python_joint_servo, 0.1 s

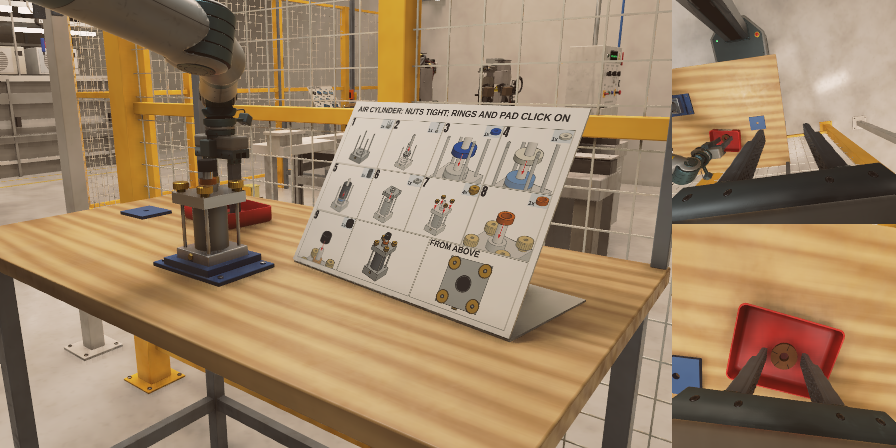R joints 74 3 -94 52 -100 77 53, 716 8 864, 0 0 -100, -3 -100 0, 61. L joints 117 57 -93 98 -72 107 -136, 561 384 1295, -1 -1 -100, -1 100 -1, 70. Torso joints 813. Base. Camera -100 -953 1140, 76 60 -24, 62 -79 -1
right.servo_j([1.295, 0.049, -1.640, 0.915, -1.745, 1.340, 0.925])
right.gripper.move(0.061)
left.servo_j([2.048, 0.991, -1.622, 1.713, -1.251, 1.872, -2.369])
left.gripper.move(0.070)
torso.move(0.813)
base.move(0.000, 0.000, 0.000)

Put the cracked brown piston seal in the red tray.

right.servo_j([1.365, 0.105, -1.620, 1.059, -1.718, 1.412, 0.999])
right.gripper.move(0.071)
left.servo_j([2.048, 0.991, -1.622, 1.715, -1.251, 1.872, -2.368])
